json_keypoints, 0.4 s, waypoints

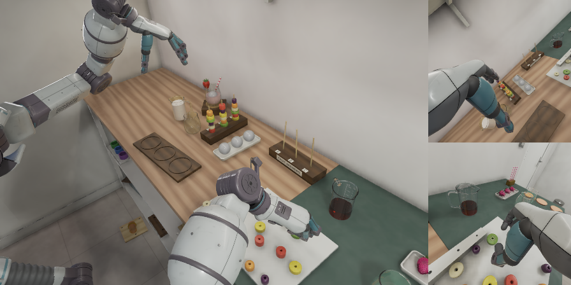R 883 -282 56, 23 19 -95, 65 -76 0, 25, tips 24 26 133, 25 90 135, 9 54 93. L 688 274 399, 0 0 -100, -100 0 0, 119, tips 21 14 152, 30 -130 154, 6 -130 154. Base. Camera 584 -700 756, 19 78 -60, 94 -32 -11
{"right": {"points": [855.2, -304.8, 170.4, 867.8, -264.6, 55.7, 897.3, -299.0, 55.9], "thumb": [23.7, 26.2, 133.0], "index": [24.7, 89.5, 135.3], "middle": [8.5, 54.3, 92.7]}, "left": {"points": [688.2, 273.8, 518.6, 618.7, 273.7, 398.6, 757.7, 273.7, 398.6], "thumb": [21.5, 13.7, 151.9], "index": [29.9, -129.6, 153.6], "middle": [5.8, -130.1, 154.5]}, "base": [0.0, 0.0, 0.000]}

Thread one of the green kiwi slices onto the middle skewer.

{"right": {"points": [875.4, -299.4, 134.2, 887.6, -259.1, 19.6, 917.0, -293.4, 19.5], "thumb": [23.8, 26.3, 132.9], "index": [24.4, 89.4, 135.3], "middle": [8.5, 54.4, 92.3]}, "left": {"points": [689.0, 273.7, 518.1, 619.5, 273.7, 398.1, 758.5, 273.7, 398.1]}, "base": [0.0, 0.1, 0.000]}
